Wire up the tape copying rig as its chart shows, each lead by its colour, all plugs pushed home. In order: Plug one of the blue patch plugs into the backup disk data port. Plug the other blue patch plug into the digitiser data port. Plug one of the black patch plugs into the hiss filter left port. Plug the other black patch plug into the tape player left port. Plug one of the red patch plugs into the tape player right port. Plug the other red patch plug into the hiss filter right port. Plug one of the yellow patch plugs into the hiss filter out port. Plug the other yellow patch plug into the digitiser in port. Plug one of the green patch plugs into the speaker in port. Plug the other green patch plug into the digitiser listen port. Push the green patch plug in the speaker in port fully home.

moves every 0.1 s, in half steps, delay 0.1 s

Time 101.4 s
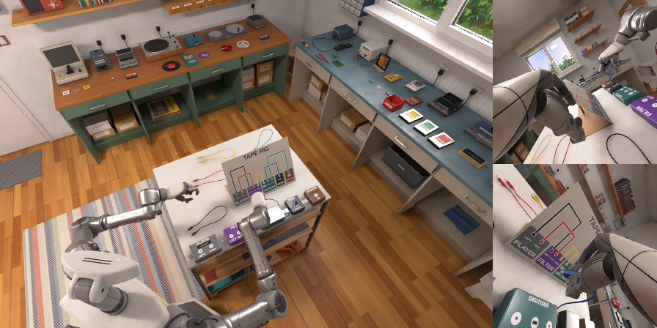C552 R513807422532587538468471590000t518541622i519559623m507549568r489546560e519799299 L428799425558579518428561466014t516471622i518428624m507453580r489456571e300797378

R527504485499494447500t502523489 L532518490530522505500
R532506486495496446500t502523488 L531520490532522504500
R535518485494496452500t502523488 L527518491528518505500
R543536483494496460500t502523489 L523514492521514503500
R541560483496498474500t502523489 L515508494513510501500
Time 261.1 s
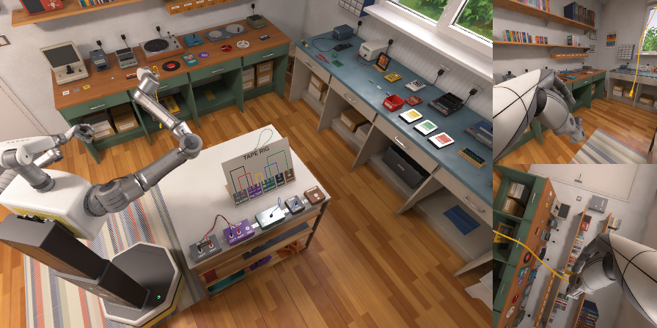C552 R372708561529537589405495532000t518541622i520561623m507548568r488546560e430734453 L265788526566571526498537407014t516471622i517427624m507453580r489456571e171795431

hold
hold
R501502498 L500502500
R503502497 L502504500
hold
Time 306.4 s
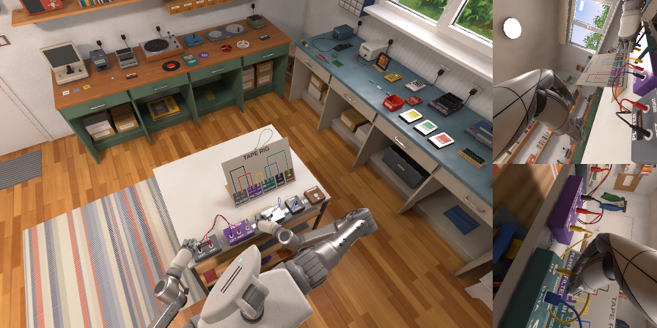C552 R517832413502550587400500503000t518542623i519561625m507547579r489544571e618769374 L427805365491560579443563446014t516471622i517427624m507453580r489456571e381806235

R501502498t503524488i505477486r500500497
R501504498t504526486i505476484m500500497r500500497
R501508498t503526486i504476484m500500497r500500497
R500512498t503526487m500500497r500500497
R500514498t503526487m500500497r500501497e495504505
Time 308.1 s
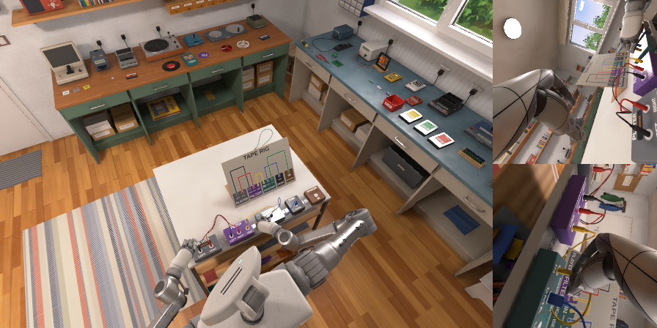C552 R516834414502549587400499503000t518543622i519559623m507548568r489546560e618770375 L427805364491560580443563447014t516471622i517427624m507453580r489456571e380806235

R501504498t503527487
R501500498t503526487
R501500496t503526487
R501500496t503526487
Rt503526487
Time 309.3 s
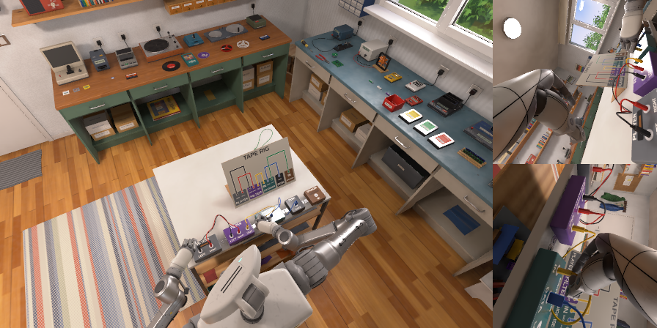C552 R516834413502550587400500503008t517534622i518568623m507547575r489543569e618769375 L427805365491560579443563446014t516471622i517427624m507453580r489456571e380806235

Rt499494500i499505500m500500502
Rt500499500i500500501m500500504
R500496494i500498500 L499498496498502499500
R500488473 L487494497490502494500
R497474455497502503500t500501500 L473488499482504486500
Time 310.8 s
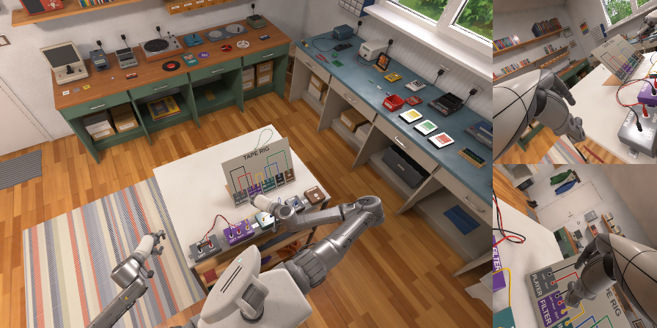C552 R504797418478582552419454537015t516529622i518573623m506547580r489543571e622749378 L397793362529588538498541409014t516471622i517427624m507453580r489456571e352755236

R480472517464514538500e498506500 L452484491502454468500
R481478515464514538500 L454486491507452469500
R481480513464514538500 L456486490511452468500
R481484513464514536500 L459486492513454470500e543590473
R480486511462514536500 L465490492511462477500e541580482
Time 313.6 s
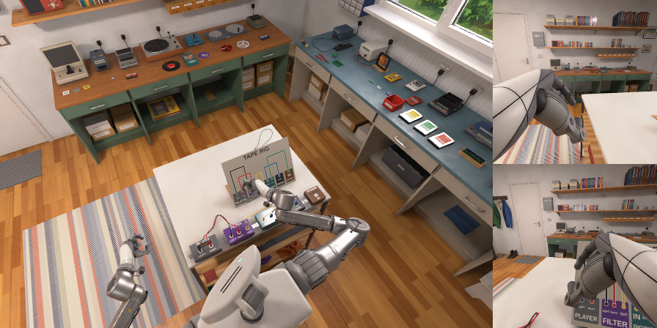C552 R490788424429570503467463587015t516529622i518573623m506547580r489543571e614785368 L381787361532571563559537428014t516471622i517427624m507453580r489456571e365781225

Re445584468
hold
Re484518496
hold
hold
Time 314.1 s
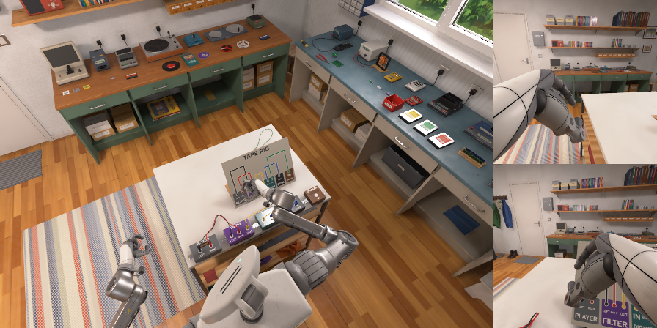C552 R490788424429570503468463587015t516529622i518573623m506547580r489543571e604802362 L381788361532571563559537428014t516471622i517427624m507453580r489456571e365781225

B500499500
B500494500
B500485500
B500473500
B500462500
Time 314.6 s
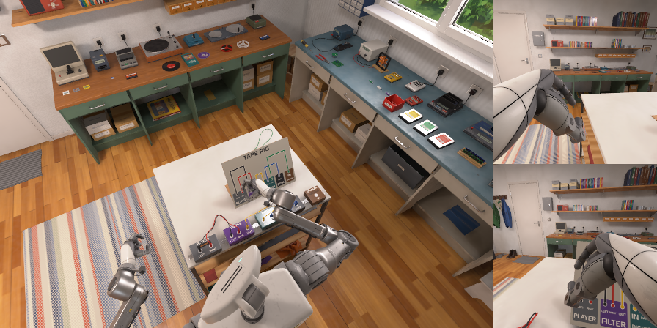C552 R491788424429571504468463587015t516529622i518573623m506547580r489543571e607802363 L383788361533570563559537428014t516471622i517427624m507453580r489456571e367781227

B500453500
B500445500
B500439500
B500434501
B500431501
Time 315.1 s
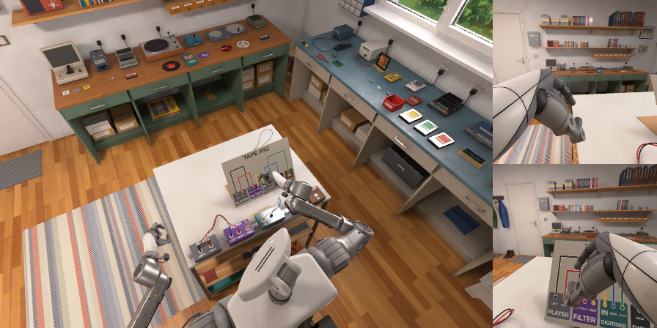C552 R517788439429571504468463587015t516529622i518573623m506547580r489543571e634802379 L408788376532571563559537428014t516471622i517427624m507453580r489456571e395781243

B500429500
B500430500
B500432500
B500436500
B500441500
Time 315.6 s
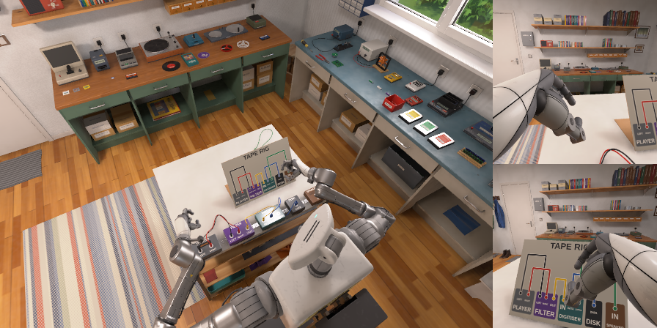C552 R548788457429570503468463587015t516529622i518573623m506547580r489543571e665802397 L440787394532571563559537428014t516471622i517427624m507453580r489456571e426781260

B500449500
B500457500
B500467500
B500478500
B500489500
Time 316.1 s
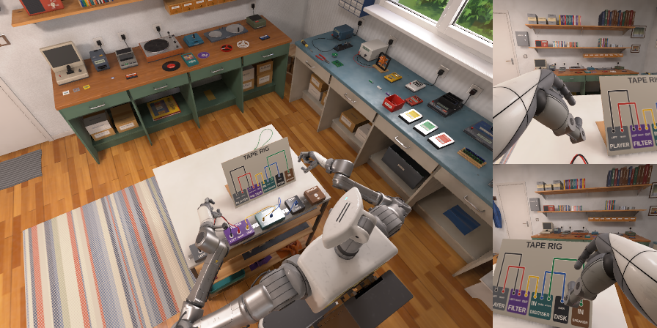C552 R568788469429570503468463587015t516529622i518573623m506547580r489543571e683802408 L460787406532571563559537428014t516471622i517427624m507453580r489456571e443781270

B500495502
B498494506
B496489511
B493482516
B492476521
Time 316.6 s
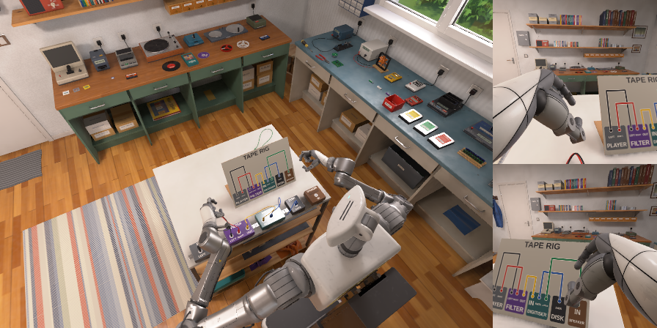C552 R568788469429571502466463586015t516529622i518573623m506547580r489543571e685802412 L461788404531570564561537430014t516471622i517427624m507453580r489456571e450781268

B490470527
B488465532
B486460536
B485455541
B484450545
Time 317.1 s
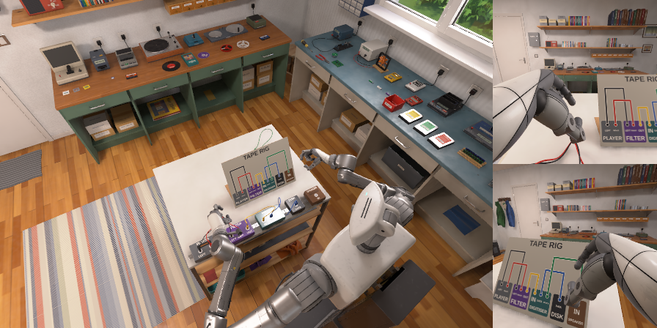C552 R570788471429571495458463583015t516529622i518573623m506547580r489543571e691802423 L469788396525571566567537436014t516471622i517427624m507453580r489456571e469781259

B482446548
B481442552
B481438556
B480435558
B479432560
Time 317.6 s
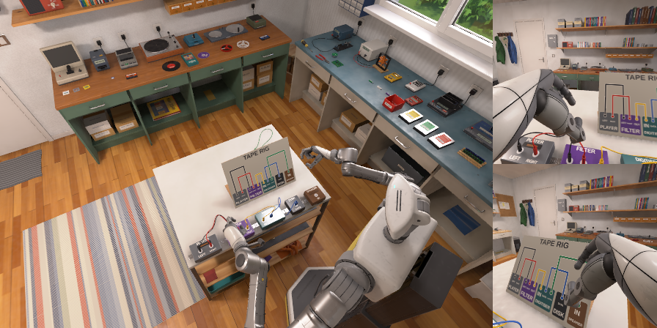C552 R572788473431571483443463574015t516529622i518573623m506547580r489543571e699802448 L486787381512571570577537449014t516471622i517427624m507453580r489456571e511781247

B478430562
B478428565
B477427566
B477427565
B477426565
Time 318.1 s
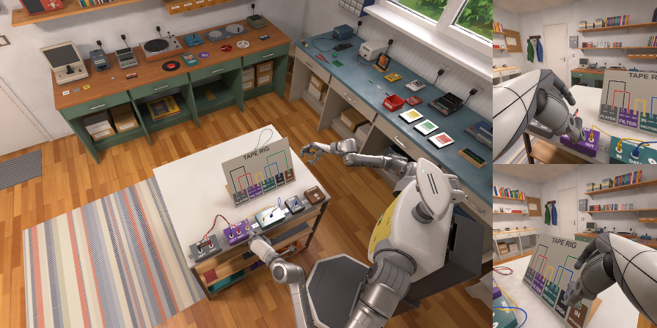C552 R573788477437571468428463559015t516529622i518573623m506547580r489543571e703802482 L511787368496571571587537468014t516471622i517427624m507453580r489456571e565781243

B478426566
B478427566
B478429564
B478430562
B479432560
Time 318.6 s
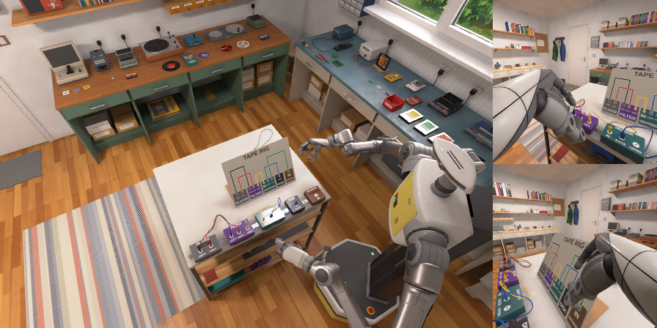C552 R574788482447571452416463539015t516529622i518573623m506547580r489543571e698802522 L542787360478571567592537491014t516471622i517427624m507453580r489456571e631781255

B480435558
B481439555
B481442552
B482445549
B484450545
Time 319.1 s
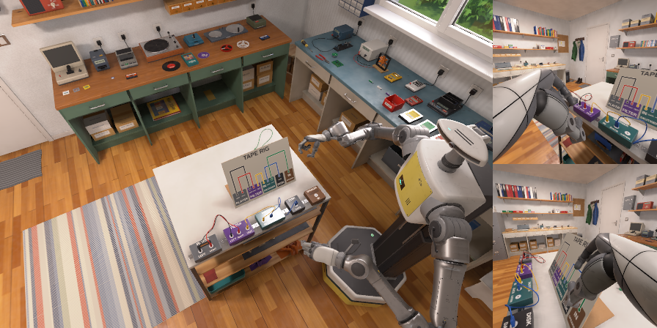C552 R574788486458571443409463521015t516529622i518573623m506547580r489543571e687802549 L566788360465571562592537510014t516471622i517427624m507453580r489456571e674782274

B485455541
B487461536
B488465531
B490471526
B492476521
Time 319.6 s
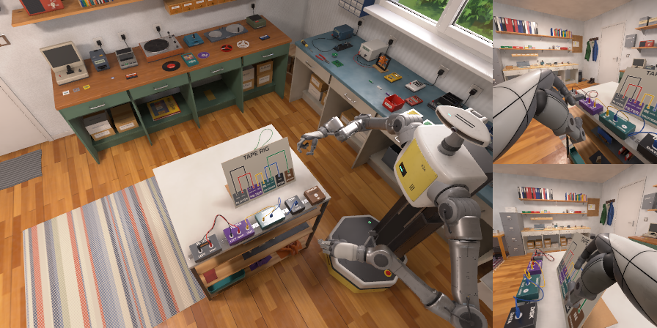C552 R573788488466571438407463509015t516529622i518573623m506547580r489543571e678802565 L582788363457571556590537522014t516471622i517427624m507453580r489456571e699782290

B494482516
B496488511
B498495506
hold
hold
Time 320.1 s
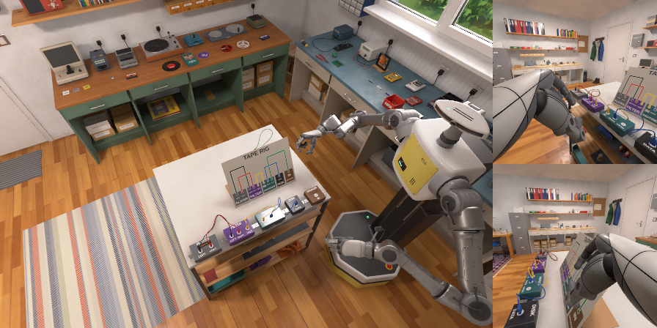C552 R573788489469570436407463505015t516529622i518573623m506547580r489543571e674802569 L588787364455571554589537526014t516471622i517427624m507453580r489456571e706782295

hold
hold
hold
hold
hold
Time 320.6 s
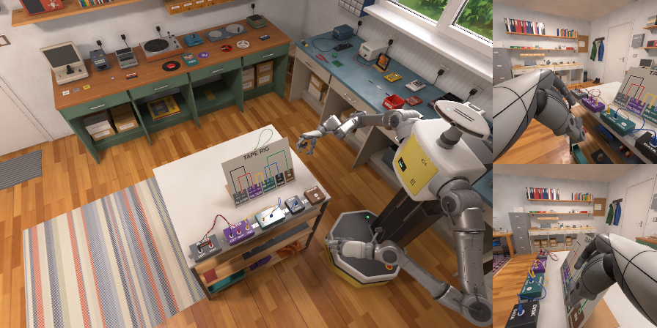C552 R573788488469571436407463505015t516529622i518573623m506547580r489543571e674802569 L588787363455571555589537526014t516471622i517427624m507453580r489456571e706781295

R486512518501502496500
R467526539502506491500
R444540566502508485500
R426550584503510481500
R417552597505512478500
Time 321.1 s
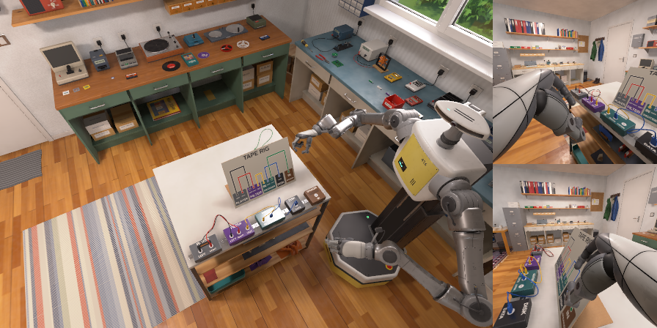C552 R564795498472574438405471508015t516529622i518573623m506547580r489543571e671796573 L588787363455571555589537526014t516471622i517427624m507453580r489456571e706781295

R415546598505514478500
R416544599504516476500
R413542598504516476500
R414540600506516476500
R414538600506516476500
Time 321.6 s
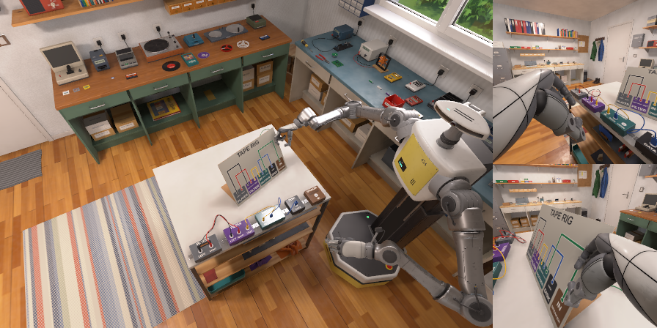C552 R542807523482580444402491519015t516529622i518573623m506547580r489543571e657784576 L588788363455571554589537526014t516471622i517427624m507453580r489456571e706782295

R413544598504516476500
R417552595505516478500
R420562590505516478500
R426574584505516480500
R439584569504514484500
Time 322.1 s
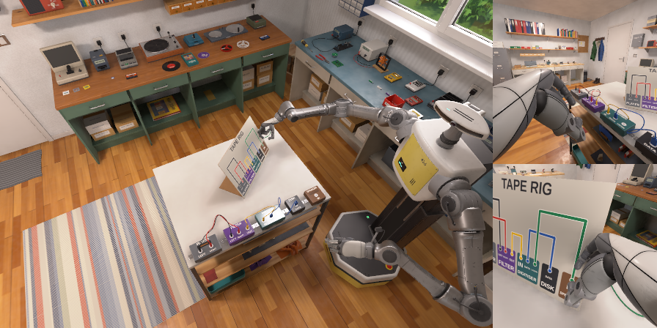C552 R520821548492584447405511531014t516529622i518572623m506547580r489543571e635777565 L588787364455571554589537526014t516471622i517427624m507453580r489456571e706781295

R456586548505510488500
R474566527504506493500
R487542514
R497518505504502499500
R502506501504502499500
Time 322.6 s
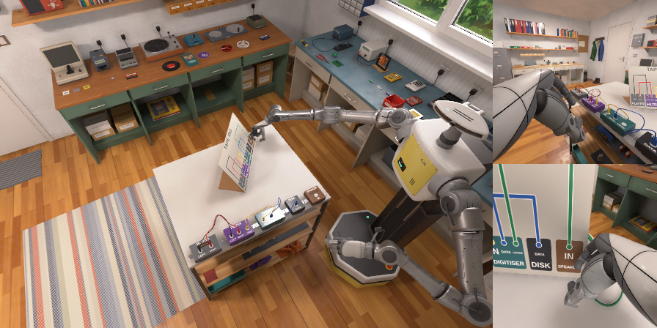C552 R511837558496585448408517536014t516529622i518572623m506547580r489543571e622775552 L587788364455571554589537526014t516471622i517427624m507453580r489456571e706781295

hold
R501498498
hold
hold
hold
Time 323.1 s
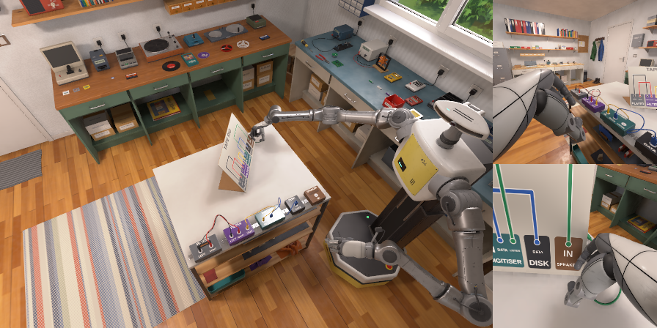C552 R511838558496586449409517537014t516529622i518572623m506547580r489543571e621776551 L588787363455571555589537526014t516471622i517427624m507453580r489456571e706781295

hold
hold
hold
R522484497t500498500i500502500
R543470491t499495500i499506500
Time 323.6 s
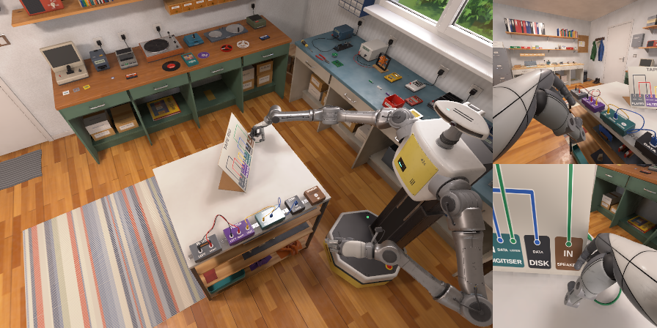C552 R511838558496586449409517537014t516529622i518572623m506547580r489543571e623776554 L588788363455571555589537526014t516471622i517427624m507453580r489456571e706781295

R567452481499498504500t499494500i499506500
R582438465498494509500
R588434449497492511500
R583436438497490511500
R578438431495488514500e576494547
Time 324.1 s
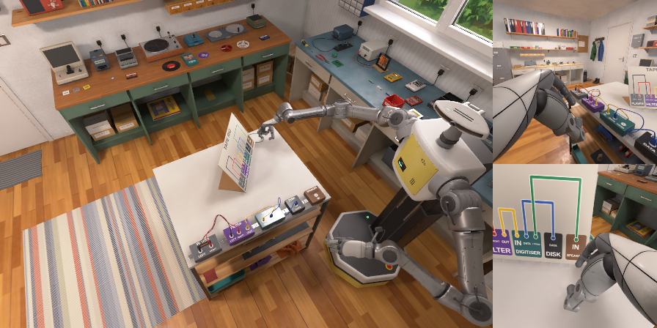C552 R529825550492586450407511534024t515523622i517579623m506547580r489543571e648780573 L588787364455571555589537526014t516471622i517427624m507453580r489456571e706781295

R577440427496488516500
R576440425496488516500
R574442424496486517500
R571442420494486518500
R568446417494486518500
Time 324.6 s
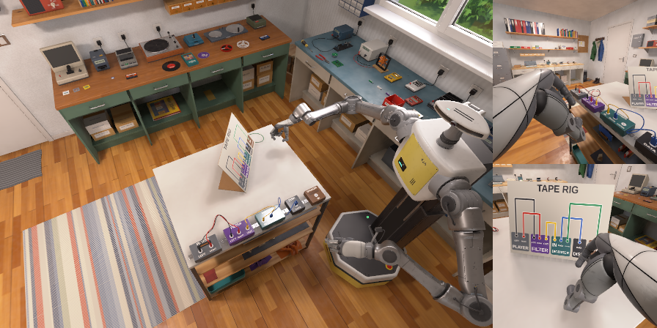C552 R547810531484584447403497525024t515523622i517579623m506547580r489543571e665781581 L588787364455571555589537526014t516471622i517427624m507453580r489456571e706781295

R565446414495486520500
R563448412495484522500
R558450409495484522500
R557454405496484524500
R552456402494484524500
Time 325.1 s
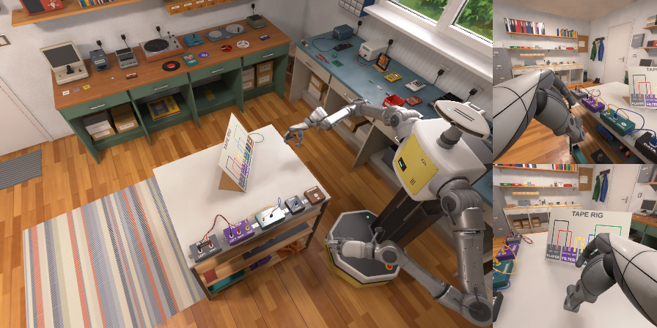C552 R561798511477579443403482515024t515523622i517579623m506547580r489543571e672787579 L588787363455571555589537526014t516471622i517427624m507453580r489456571e706781295

R548460403494486524500
R540466420495488520500
R529474441496490516500
R517486469
R508494490
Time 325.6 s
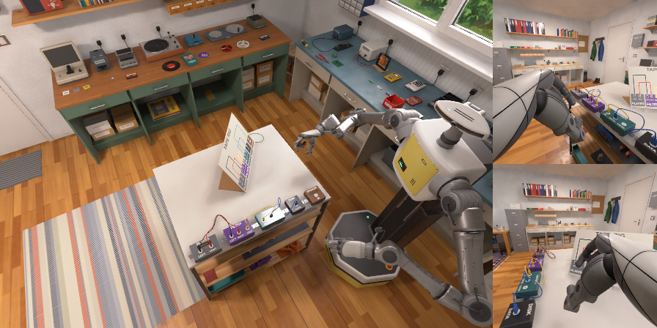C552 R572788488469571437407463505024t515523622i517579623m506547580r489543571e673800570 L588788363455571555589537526014t516471622i517427624m507453580r489456571e706781295

hold
hold
hold
hold
R502500501
hold
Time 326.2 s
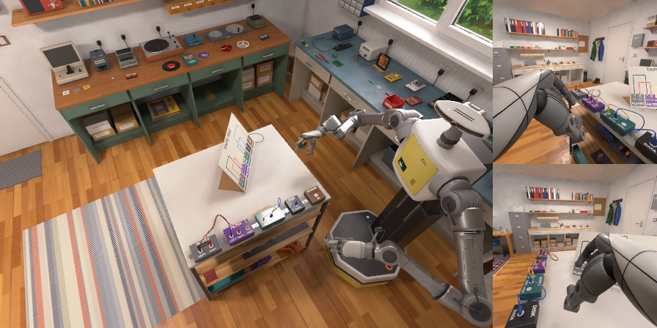C552 R572788488469571437407463505024t515523622i517579623m506547580r489543571e673800570 L588788363455571555589537526014t516471622i517427624m507453580r489456571e706781295

hold
hold
B500497501
B500490504
B500478508
B500466511
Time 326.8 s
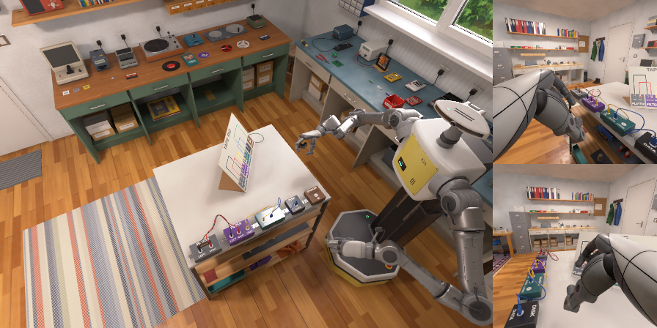C552 R572788488469571437407463504024t515523622i517579623m506547580r489543571e673800572 L588788364454570555589537527014t516471622i517427624m507453580r489456571e706781297

B501455515
B501447518
B501440521
B501434522
B502431523
